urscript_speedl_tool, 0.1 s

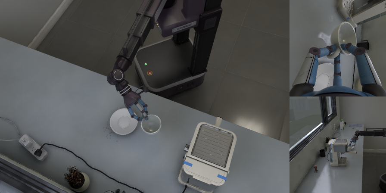R -80 1170 464, 54 52 -66, -51 -42 -75, 11, tips 0 -12 145, 14 7 147, -13 5 144. Camera 1262, -6 89 44, 100 7 0

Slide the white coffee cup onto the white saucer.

speedl(in_tool([-0.133, 0.053, -0.136, -0.08, -0.07, -0.03]), a=5)
rq_move(255)
set_thumb([0.000, 0.000, 0.000])
set_index([0.000, 0.000, 0.000])
set_middle([-0.009, 0.010, 0.008])
